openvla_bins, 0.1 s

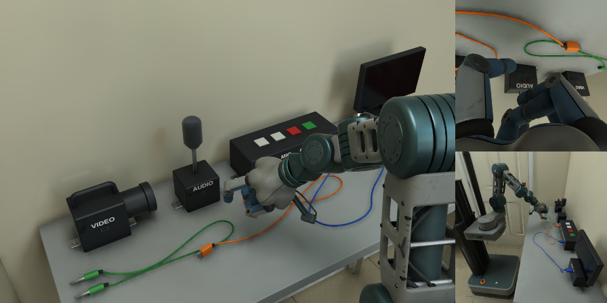R 28 106 998, -57 39 73, -82 -26 -50, 52, tips 0 -45 157, -15 0 129, 0 26 157, 22 0 96. Base. Camera 785, -2 -80 -60

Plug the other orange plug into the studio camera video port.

126 130 126 134 120 116 83 128 128 128 128 128 128 128 128 128 128 128 128 128 128 128
